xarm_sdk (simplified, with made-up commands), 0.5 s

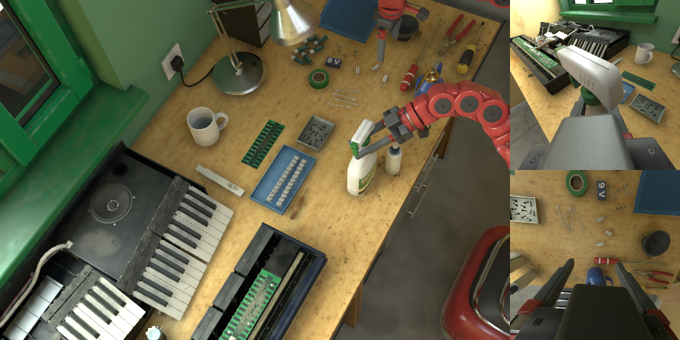R 678 -181 181, 0 0 -100, 0 -100 0, 80. L 607 149 181, 61 64 -46, 72 -69 0, 30. Camera 269 875 1527, 34 -36 -87, -85 -52 -12
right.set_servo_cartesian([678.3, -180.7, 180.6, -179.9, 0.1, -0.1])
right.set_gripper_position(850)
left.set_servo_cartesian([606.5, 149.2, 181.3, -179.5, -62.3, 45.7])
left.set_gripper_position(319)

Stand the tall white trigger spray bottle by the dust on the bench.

right.set_servo_cartesian([678.8, -180.5, 180.3, -180.0, 0.1, -0.1])
left.set_servo_cartesian([606.2, 149.8, 207.3, -179.7, -62.2, 45.8])
left.set_gripper_position(189)
